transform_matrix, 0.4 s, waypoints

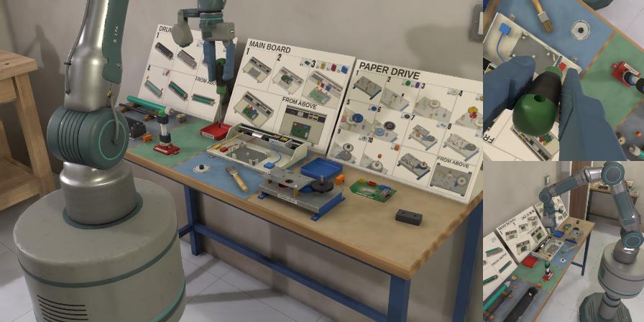R 533 -79 259, -14 -3 -99, 10 99 -4, 31. Base. Camera -819 -651 741, 83 31 -46, 32 -94 -6
matrix: -0.985 0.097 -0.144 0.533 0.102 0.994 -0.029 -0.079 0.141 -0.044 -0.989 0.259; gripper: 0.031
base: 0.000 0.000 0.000

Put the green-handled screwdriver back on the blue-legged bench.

matrix: -0.814 -0.566 -0.131 0.583 -0.554 0.824 -0.118 -0.005 0.174 -0.023 -0.984 0.222; gripper: 0.018
